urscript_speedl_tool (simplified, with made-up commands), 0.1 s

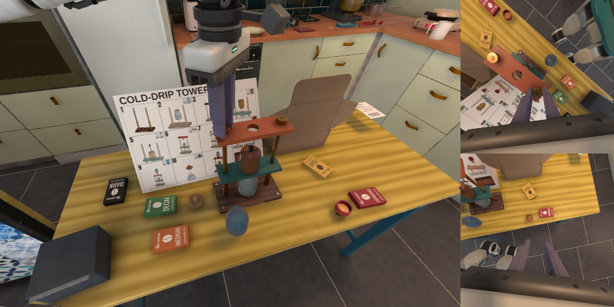R 374 228 143, 1 98 21, 100 0 -7, 39. L -14 243 313, 1 100 -1, -45 0 -90, 26. Base. Head 8 46. Camera 522, 0 72 69, 100 0 0

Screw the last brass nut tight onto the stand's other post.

right: speedl(in_tool([0.000, 0.000, 0.000, 0.00, 0.00, 0.00]), a=5)
right: rq_move(178)
left: speedl(in_tool([0.000, 0.000, 0.000, 0.00, 0.03, 2.05]), a=5)
left: rq_move(214)
set_base([0.000, 0.000, 0.00])
set_head([0.00, 0.00])
